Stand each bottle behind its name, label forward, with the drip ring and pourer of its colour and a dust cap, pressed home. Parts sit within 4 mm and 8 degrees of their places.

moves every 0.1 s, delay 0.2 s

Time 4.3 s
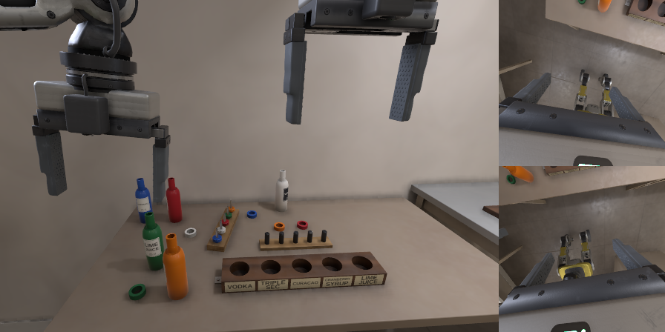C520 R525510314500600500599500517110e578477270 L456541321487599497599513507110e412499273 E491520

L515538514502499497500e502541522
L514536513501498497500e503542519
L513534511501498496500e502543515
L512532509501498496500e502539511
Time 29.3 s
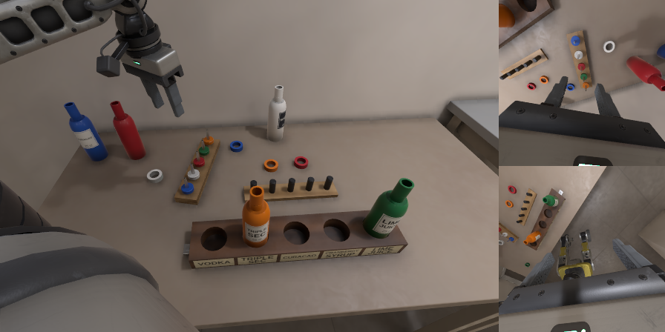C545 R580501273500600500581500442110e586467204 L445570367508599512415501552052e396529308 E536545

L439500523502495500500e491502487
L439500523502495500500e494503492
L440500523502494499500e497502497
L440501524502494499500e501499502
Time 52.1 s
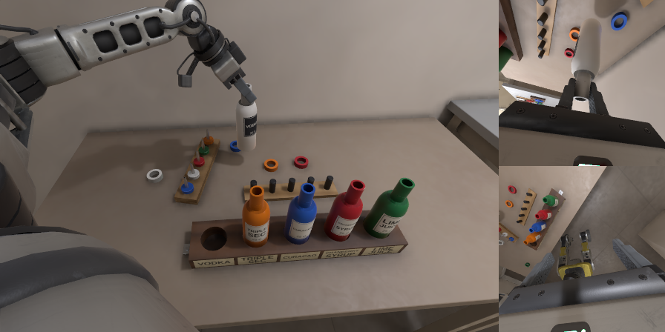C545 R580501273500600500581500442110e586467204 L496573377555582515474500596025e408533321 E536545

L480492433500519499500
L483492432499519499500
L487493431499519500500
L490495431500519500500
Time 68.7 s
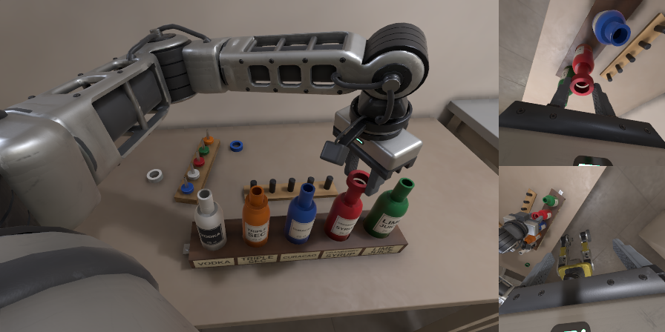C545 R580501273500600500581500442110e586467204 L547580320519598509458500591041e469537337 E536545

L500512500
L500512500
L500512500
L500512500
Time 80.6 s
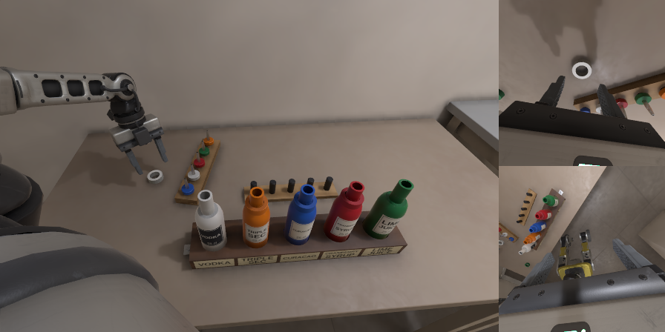C545 R580502273500600500581500442110e587467204 L431619366513598484576500565062e401535314 E536545

hold
hold
L500515501
L500528501
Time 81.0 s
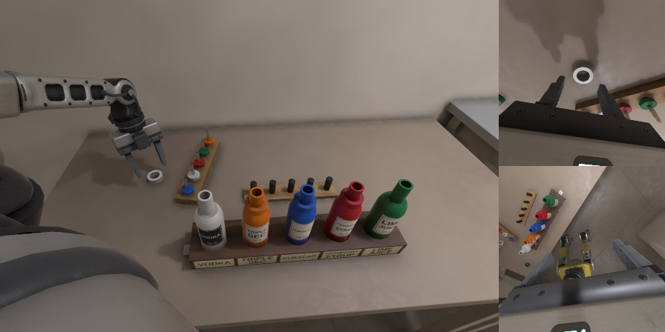C545 R580502273500600500581500442110e586467204 L431621366513598484576500564062e401535314 E536545

L501523500
L501509500500500500460
L500502500500500500460
L500500500500500500460
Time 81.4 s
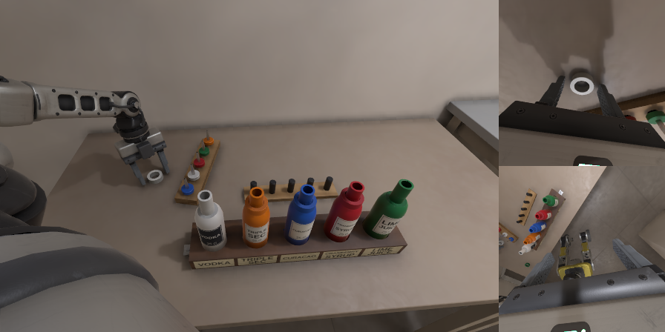C545 R580502273500600500581500442110e586467204 L431628366513598484577500564043e403539316 E536545

L500500500500500500490
L500498500500500500490
L500486500500500500490
L504472499501501500500
L517461494500505500500
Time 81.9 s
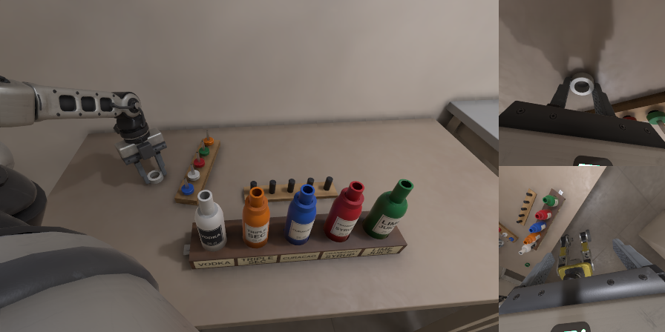C545 R580502273500600500581500442110e586467204 L431628366513598484577501564041e403538315 E536545

L530456489499509500500
L539457483500512500500
L544462477500515500500
L545465472499516500500
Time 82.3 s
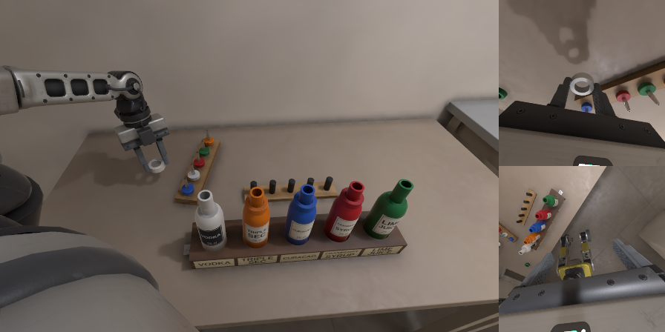C545 R580502273500600500581500442110e586467204 L440610363511598483582500557041e400533313 E536545

L544466469499516499500
L541466465499517499500
L537466461499517500500
L533466457499516500500
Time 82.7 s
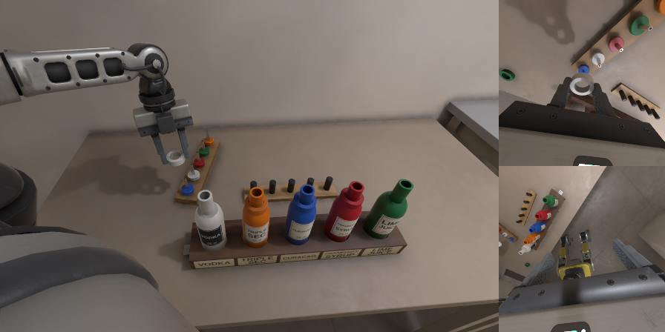C545 R580502273500600500581500442110e586467204 L461593349507598481595500532041e401533315 E536545

L529466455499516500500
Re500501500 L525467452499517500500e510497510
L521470450499516499500
L516481455499513499500
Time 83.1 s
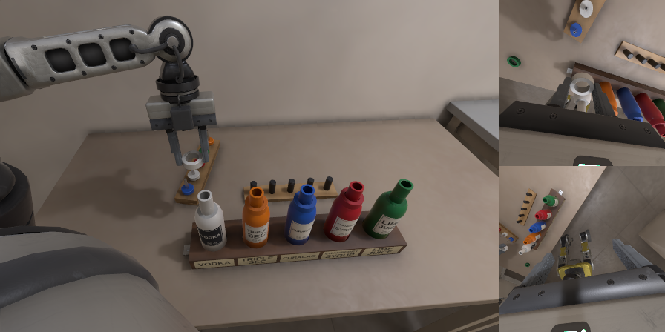C545 R580502273500600500581500442110e586467204 L473580332502598480599500511041e405533319 E536545

L511494462499511500500
L506509477499507500500
L502519490
L500516497
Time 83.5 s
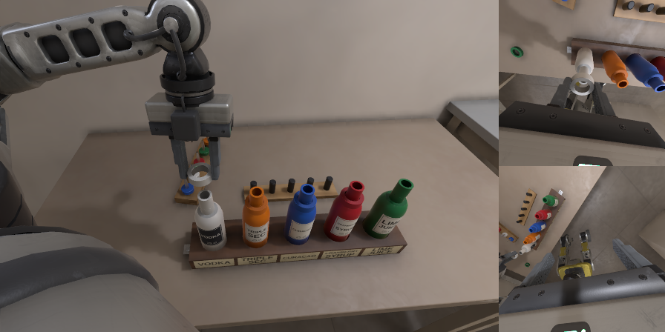C545 R580502273500600500581500442110e586467204 L479575314498598480600500492041e409533322 E536545

L500506500
hold
hold
L501501501
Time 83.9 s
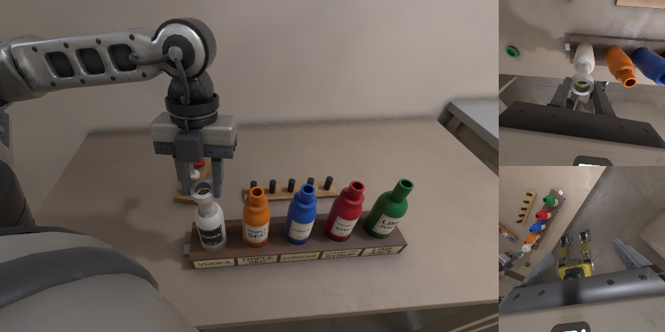C545 R580502273500600500581500442110e586467204 L479579313498598479600500491041e409533321 E536545

L501503502
L501505502
L500506501
L500508500
L500513500
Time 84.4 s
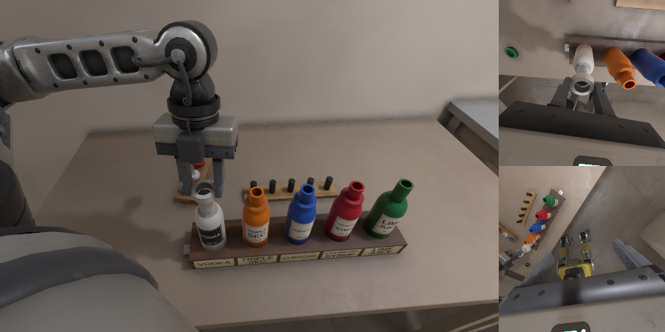C545 R580502273500600500581500442110e586467204 L480580314498598479600500492041e409534322 E536545

L500518500
L499521499
L499513499
L500510499
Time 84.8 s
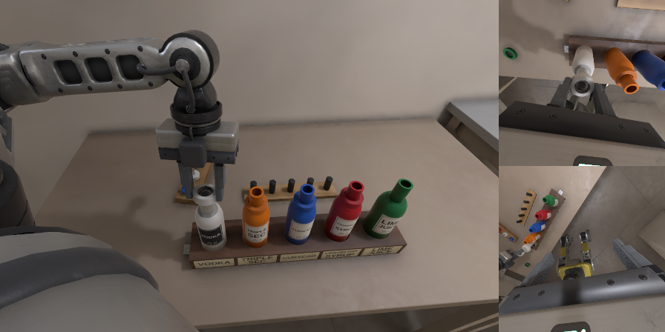C545 R580502273500600500581500442110e586467204 L480585313498598479600500492041e409535321 E536545

L500511500
L500511500
L500507500
hold
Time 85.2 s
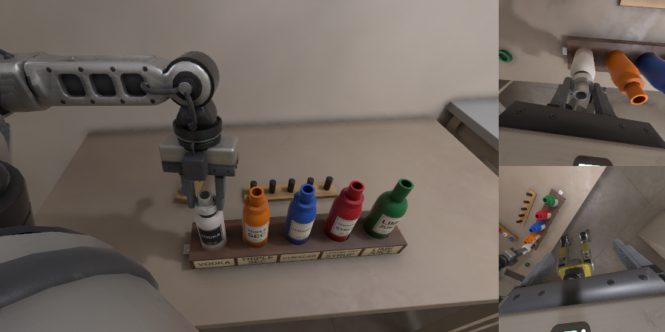C545 R580502273500600500581500442110e586467204 L480590313498598479600500491041e408536321 E536545

hold
hold
L500500500
hold
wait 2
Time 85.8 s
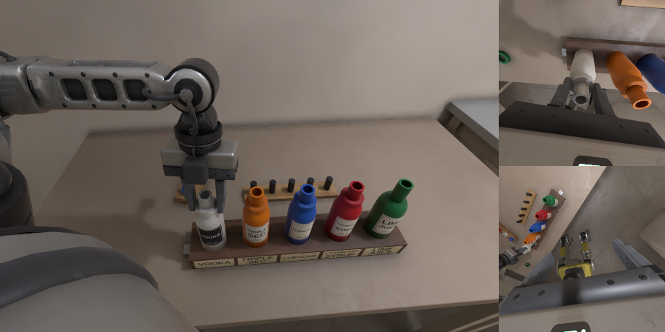C545 R580502273500600500581500442110e586467204 L480591313498598479600500492041e408536321 E536545

L500500500500500500516
hold
hold
hold
L500495500
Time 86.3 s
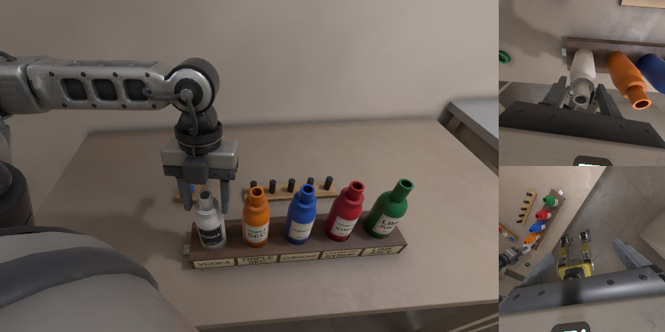C545 R580502273500600500581500442110e586467204 L480591313498598479600500491057e408536321 E536545

L500482500
L500469501500500500506
L497461502
L491465503499500500500
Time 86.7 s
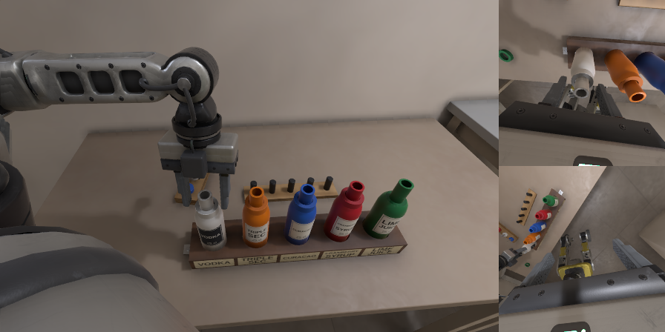C545 R580502273500600500581500442110e586467204 L479581314499598480600500491063e408535321 E536545

L480481505498500501500
L472497507497500501500
L471507507
L469514506498500500500
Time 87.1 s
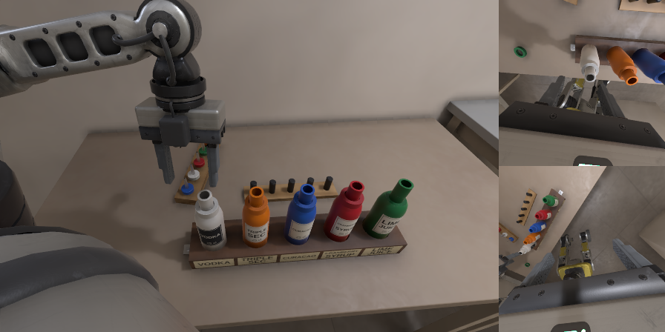C545 R580502273500600500581500442110e586467204 L470575316498597477600500492063e403531316 E536545

L460522504497501500500
L451527502496500501500
L447530499495500501500
L446531494495500501500e481483460
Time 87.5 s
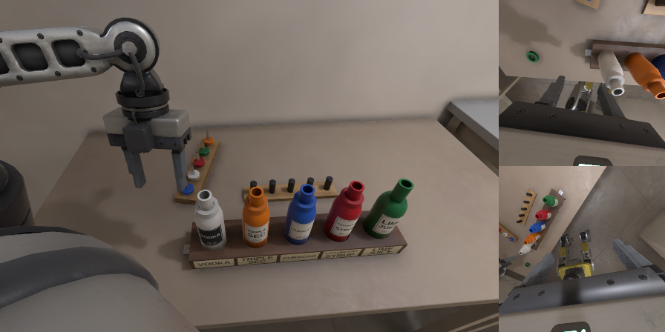C545 R580502273500600500581500442110e587467204 L455583317498596473600500491063e391525301 E536545

L447532488496500501500
L449532483496500500500
L450532478496501500500
L453532475496501501500
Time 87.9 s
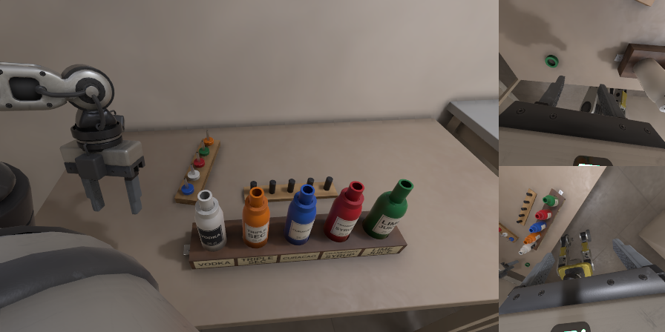C545 R580502273500600500581500442110e587467204 L429599311498594465600499492063e385517285 E536545

L457535473496500501500e498493486
L465537475497500501500
L478535482
L489527490499500501500
